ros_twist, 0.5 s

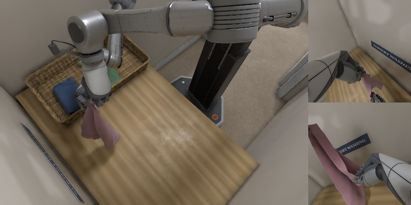R 726 6 234, 12 88 -47, 99 -12 3, 0, tips 17 44 135, 25 54 136, 6 53 137, -12 52 132. L 736 69 436, 20 -22 -95, -11 -97 20, 0, tips 19 -55 132, 29 -58 137, 6 -47 132, -11 -51 132. Base. Camera 809 440 1089, -31 -34 -89, -80 60 6

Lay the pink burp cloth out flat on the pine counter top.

right_twist: {linear: {x: 0.004, y: 0.009, z: 0.027}, angular: {x: -0.27, y: -0.04, z: 0.00}}
right_gripper: {position: 0.001}
right_thumb: {thumb_x: 0.000, thumb_y: 0.000, thumb_z: 0.000}
right_index: {index_x: 0.000, index_y: 0.000, index_z: 0.000}
right_middle: {middle_x: 0.000, middle_y: 0.000, middle_z: 0.000}
right_ring: {ring_x: 0.000, ring_y: 0.000, ring_z: 0.000}
left_twist: {linear: {x: -0.004, y: 0.046, z: -0.011}, angular: {x: 0.13, y: -0.03, z: -0.32}}
left_gripper: {position: 0.000}
left_thumb: {thumb_x: 0.000, thumb_y: 0.000, thumb_z: 0.000}
left_index: {index_x: 0.000, index_y: 0.000, index_z: 0.000}
left_middle: {middle_x: 0.000, middle_y: 0.000, middle_z: 0.000}
left_ring: {ring_x: 0.000, ring_y: 0.000, ring_z: 0.000}
cmd_vel: {linear: {x: 0.000, y: 0.000}, angular: {z: 0.000}}
